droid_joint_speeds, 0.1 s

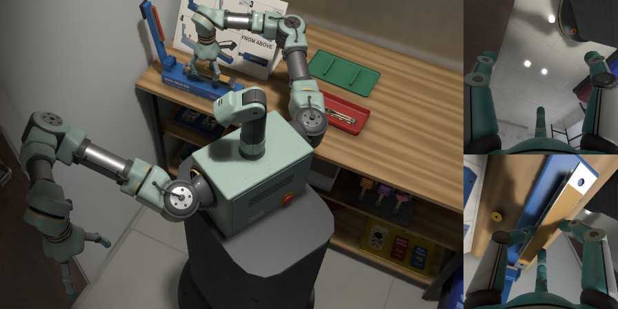R joints 98 34 -93 86 -120 114 74, 552 -200 887, -1 -1 -100, -50 86 0, 49, tips 0 -17 146, 34 22 147, -34 22 146. L joints 116 31 45 124 10 125 58, 47 504 1051, 0 0 -100, 0 -100 0, 142, tips 0 82 147, 71 -41 147, -71 -41 147. Torso joints 242. Camera -587 496 2187, 49 -34 -80, -57 -82 1

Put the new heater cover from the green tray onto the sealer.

[-0.03, 0.01, 0.00, -0.01, -0.01, -0.03, -0.01, 0.76, 0.000, 0.000, 0.000, 0.000, 0.000, 0.000, 0.000, 0.000, 0.000, 0.00, 0.00, 0.00, 0.00, 0.00, 0.00, 0.00, 0.00, 0.000, 0.000, 0.000, 0.000, 0.000, 0.000, 0.000, 0.000, 0.000, 0.000]
